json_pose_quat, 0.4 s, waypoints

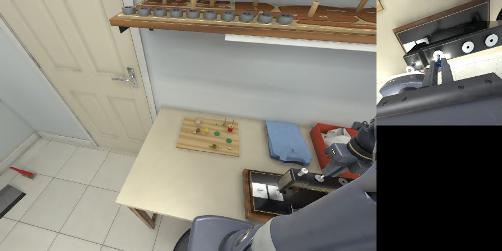R 325 -232 295, 0 -1 -100, 4 -100 1, 11. Base. Camera 17 168 766, 65 13 -74, 20 -98 0
{"arm": {"position": [0.325, -0.232, 0.295], "rotation": [0.004, 1.000, 0.020, -0.002], "gripper": 0.011}, "base": [0.000, 0.000, 0.000]}

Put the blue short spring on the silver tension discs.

{"arm": {"position": [0.326, -0.231, 0.290], "rotation": [0.000, 1.000, 0.016, -0.002], "gripper": 0.008}}
